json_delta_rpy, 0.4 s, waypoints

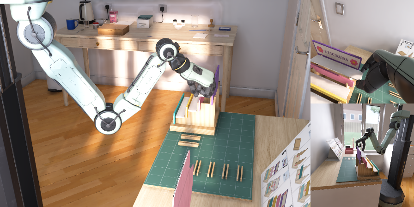R 644 180 200, 6 38 -93, 99 -16 0, 16, tips 20 32 148, 20 80 150, 8 54 76, -13 52 68. Base. Camera 594 -1201 793, -9 90 -42, 100 9 -2

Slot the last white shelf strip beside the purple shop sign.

{"arm": {"position": {"x": 1.5, "y": 3.2, "z": -1.4}, "rotation": {"roll": -2.0, "pitch": -1.3, "yaw": 0.0}, "grip": 0.01, "thumb": {"thumb_x": 3.2, "thumb_y": 26.7, "thumb_z": -8.7}, "index": {"index_x": 4.3, "index_y": -27.5, "index_z": -9.2}, "middle": {"middle_x": 0.0, "middle_y": -0.8, "middle_z": 0.7}, "ring": {"ring_x": 0.0, "ring_y": -0.8, "ring_z": 0.5}}, "base": {"forward": 0.1, "left": 0.0, "turn_left": 0.0}}
